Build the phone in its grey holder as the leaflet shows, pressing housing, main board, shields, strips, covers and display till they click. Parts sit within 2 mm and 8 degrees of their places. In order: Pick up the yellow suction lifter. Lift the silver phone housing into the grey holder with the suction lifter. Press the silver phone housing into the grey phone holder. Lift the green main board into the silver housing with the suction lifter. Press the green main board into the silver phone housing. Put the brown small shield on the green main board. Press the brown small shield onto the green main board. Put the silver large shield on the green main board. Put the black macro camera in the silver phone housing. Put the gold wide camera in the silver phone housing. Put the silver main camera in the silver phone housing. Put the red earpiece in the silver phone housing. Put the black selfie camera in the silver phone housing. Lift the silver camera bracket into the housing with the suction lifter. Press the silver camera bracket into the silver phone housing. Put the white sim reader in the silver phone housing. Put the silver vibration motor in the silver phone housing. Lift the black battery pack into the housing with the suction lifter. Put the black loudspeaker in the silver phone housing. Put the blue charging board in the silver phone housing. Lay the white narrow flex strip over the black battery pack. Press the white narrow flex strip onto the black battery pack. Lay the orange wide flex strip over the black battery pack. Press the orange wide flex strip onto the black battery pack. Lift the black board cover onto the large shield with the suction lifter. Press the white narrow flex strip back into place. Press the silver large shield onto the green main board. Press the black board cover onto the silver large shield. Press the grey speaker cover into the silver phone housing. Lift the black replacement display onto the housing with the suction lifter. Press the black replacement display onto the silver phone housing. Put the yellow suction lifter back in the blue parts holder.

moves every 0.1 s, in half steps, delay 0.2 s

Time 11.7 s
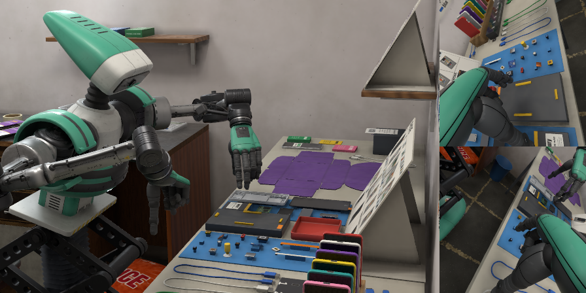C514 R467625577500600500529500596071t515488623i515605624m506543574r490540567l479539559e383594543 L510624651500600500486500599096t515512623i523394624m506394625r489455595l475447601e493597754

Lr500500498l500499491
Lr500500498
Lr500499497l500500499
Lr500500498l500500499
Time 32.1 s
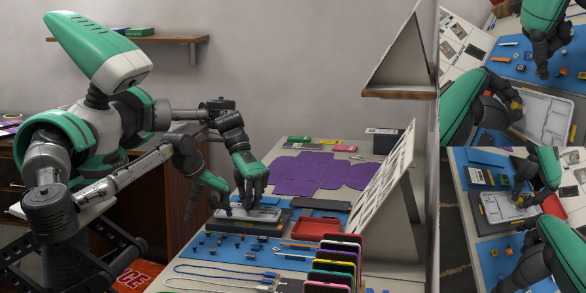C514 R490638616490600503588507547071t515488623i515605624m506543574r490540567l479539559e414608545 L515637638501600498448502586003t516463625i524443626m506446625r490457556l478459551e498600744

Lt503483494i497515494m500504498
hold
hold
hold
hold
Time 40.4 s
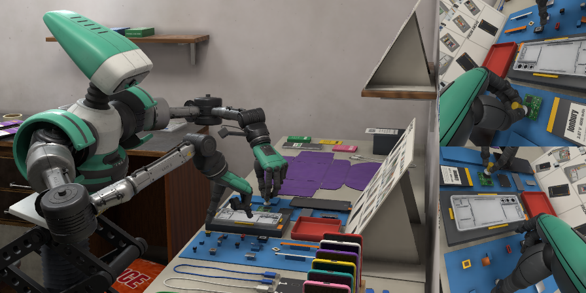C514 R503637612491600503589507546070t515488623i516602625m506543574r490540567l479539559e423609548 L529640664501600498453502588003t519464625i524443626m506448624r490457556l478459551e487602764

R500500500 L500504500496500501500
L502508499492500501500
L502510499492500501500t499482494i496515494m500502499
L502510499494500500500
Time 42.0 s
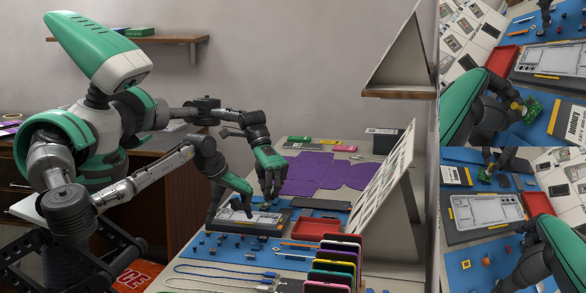C514 R504638612491600503589507545069t515488623i516601625m506543574r490540567l479539559e423609548 L530639664501600492453507588004t513463624i525446626m507444626r490457556l478459551e486603766

L496478422e540488435
L496492403t507483494m500509496e543494417
L496500394e540498409
L494506403
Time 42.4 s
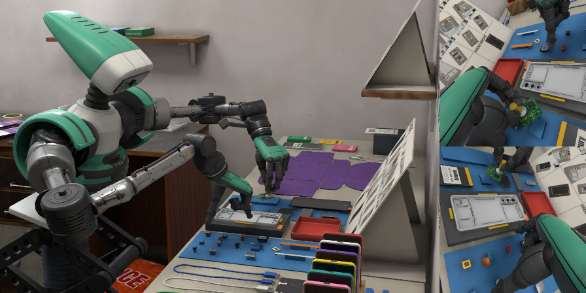C514 R504638612491600503589507545069t515488623i516601625m506543574r490540567l479539559e423609548 L530631651501600493453507588003t511463624i523446625m506443626r490457556l478459551e494600753

L494522437
L498536473t508482494
L500528494
L500510500
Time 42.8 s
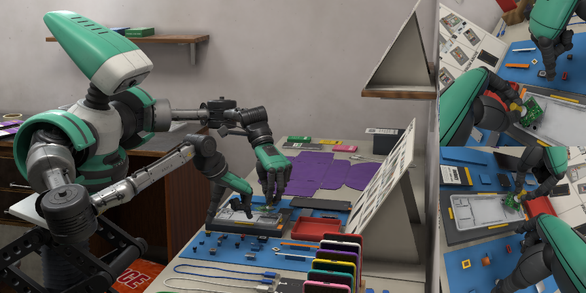C514 R504638612491600503589507545069t515488623i516601625m506543574r490540567l479539559e423609548 L529634634501600493453507588004t512464624i523446625m506444626r490457556l478459551e499601740

hold
hold
hold
hold
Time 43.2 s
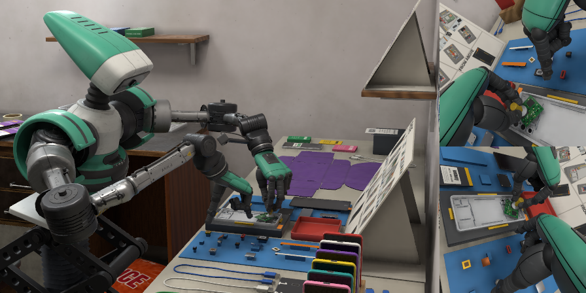C514 R504638612491600503589507545069t515488623i516601625m506543574r490540567l479539559e423609548 L529637634501600492452507588004t514464625i523446626m506444626r490457556l478459551e499602740

hold
hold
R503500497500492500500 L500498500500498500500
R506500494500482500500 L500498500500494500500
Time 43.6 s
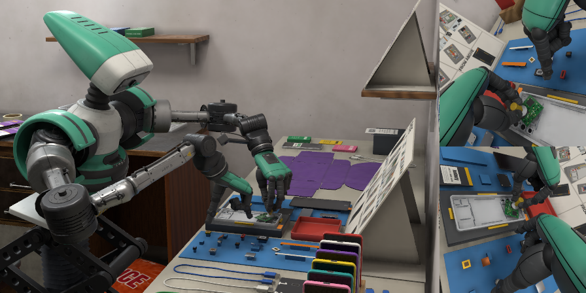C514 R504638612491600503589507545069t515488623i516601625m506543574r490540567l479539559e423609548 L529637634501600492452507588004t514464625i523445626m506444625r490457556l478459551e499602740

R506498492500476500500 L498498501500492500500
R506500492500476500500e504496501 L497500499500492500500
R508500491500476500500 L497500499501492497500
R508498491500476500500 L497498499501492497500
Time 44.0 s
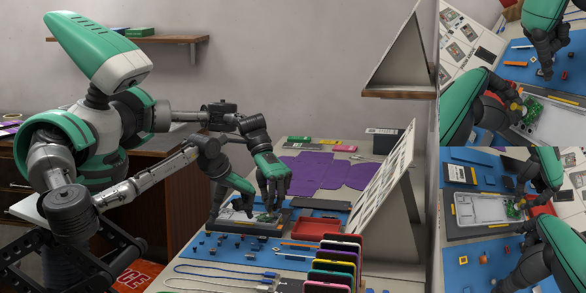C514 R505638611491600502583507555069t515488623i516601625m506543574r490540567l479539559e423609549 L529637634501600492449507586004t514464625i523445626m506445625r490457556l478459551e499602740

R508498491500476500500 L500498500500492500500
R508500491500478500500 L498500501500494500500
R508500491499480498500 L498500501500494500500
R504500492499482498500 L498500501500492500500
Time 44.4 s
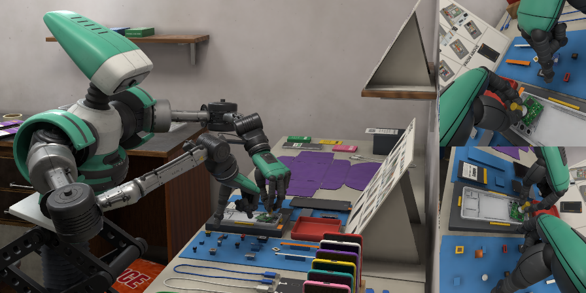C514 R506638609490600500570507571069t515488623i516601625m506543574r490540567l479539559e426609550 L529637633503600493444507582004t514464625i523445626m506445625r490457556l478459551e499602740

R501500497 L498498501500492500500
L498498501499492498500
R500498500500500500500 L500500500499492498500
L500500500502492499500
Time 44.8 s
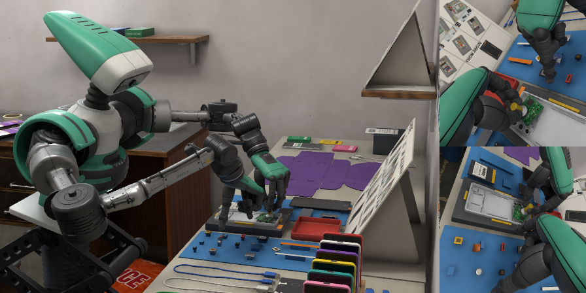C514 R507638607491600499563507577069t515488623i516601625m506543574r490540567l479539559e427610550 L529637634503600493440507580004t514464625i523445626m506445625r490457556l478459551e499602740

L498500501502492499500
L498498501500492500500
L497498499500492500500
L497498499499492498500
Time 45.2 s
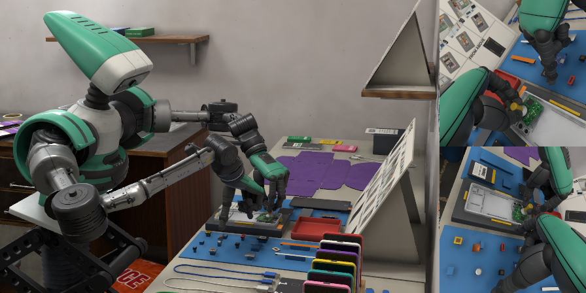C514 R507638607491600499563507577069t515488623i516601625m506543574r490540567l479539559e427610550 L529637634505600494435508575004t514464625i523445626m506445625r490457556l478459551e499601739

L499498498499492498500
L500500500500492500500
L498500501500492500500e501492497
L498498501500494500500
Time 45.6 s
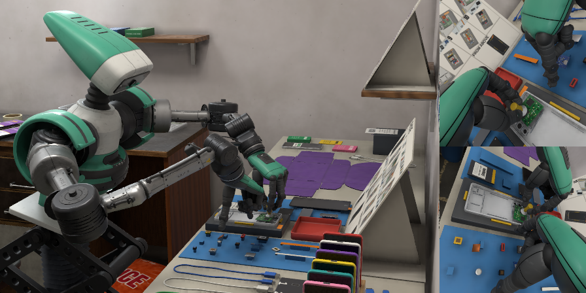C514 R507638607491600499563507577069t515488623i516601625m506543574r490540567l479539559e427610550 L529637633505600494430508571004t514464625i523445626m506445625r490457556l478459551e499601738

L500498500499494498500
L498500501502492499500
L498500501502492499500
L500498500500492500500t506481493i498511495
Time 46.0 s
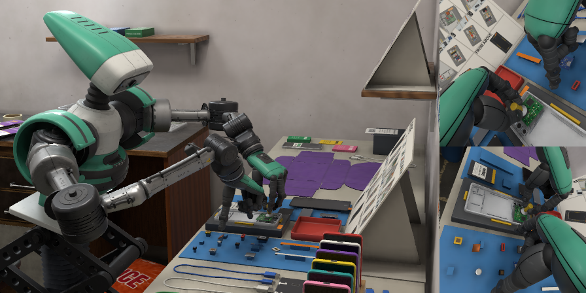C514 R507638607491600499563507577069t515488623i516601625m506543574r490540567l479539559e427610550 L529637633506600494426509567004t515464625i523445626m506445625r490457556l478459551e500600737

L497498499500492500500
L498498501499492498500
L498500501499492498500
L498500501500492500500t503482494i496513495
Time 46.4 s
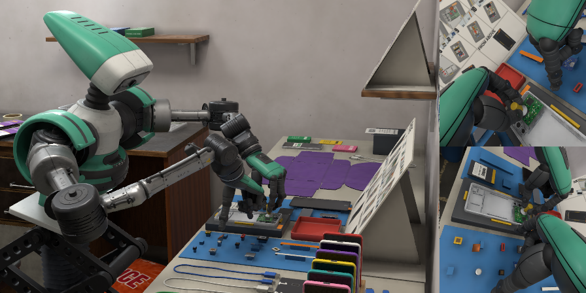C514 R507638607491600499563507577069t515488623i516601625m506543574r490540567l479539559e427610550 L529637633507600495422509563004t516464625i525445626m506445625r490457556l478459551e500600736

hold
hold
Lt500483494m500505498
hold
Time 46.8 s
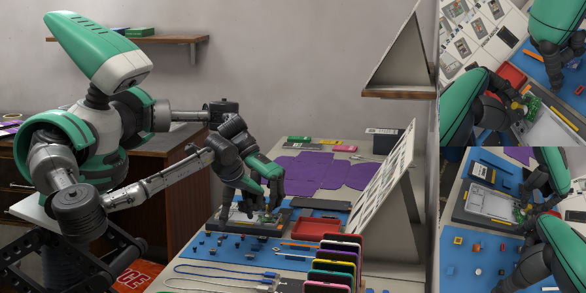C514 R507638607491600499563507577069t515488623i516601625m506543574r490540567l479539559e427610550 L528637633507600495420509559004t518463625i524443626m506446625r490457556l478459551e500600736

hold
R496500501500508500500 L500500500500504500500
R495500504500518500500 L500500500500506500500
R493500504500522500500 L500498500500506500500t499483494
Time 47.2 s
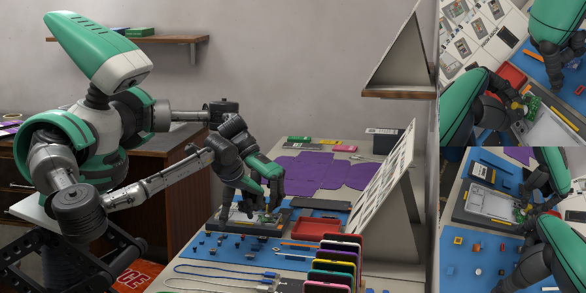C514 R507638607491600499563507577069t515488623i516601625m506543574r490540567l479539559e427610550 L528637633507600495420509559004t518463625i524443626m506446625r490457556l478459551e500600736

R492498507500522500500 L500498500500508500500
R491498505500524500500 L500500500500508500500
R491500505501524502500 L499500503498508501500t498483494
R493500504501524502500 L499500503498508501500
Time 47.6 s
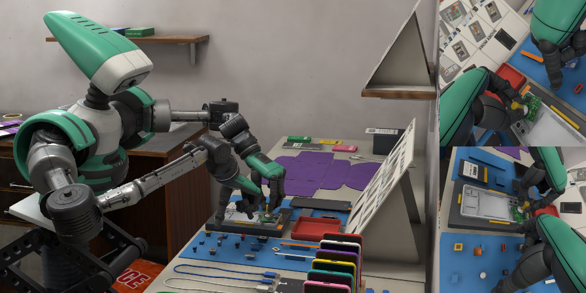C514 R506638608491600500574506567069t515488623i516601625m506543574r490540567l479539559e425610549 L529637633507600495423509563004t518463625i524443626m506446625r490457556l478459551e500600736

R493500504500524500500 L500500500500508500500
R493498504500522500500 L500498500500506500500
R493498504500518500500 L500498500500506500500
L501500502499508498500
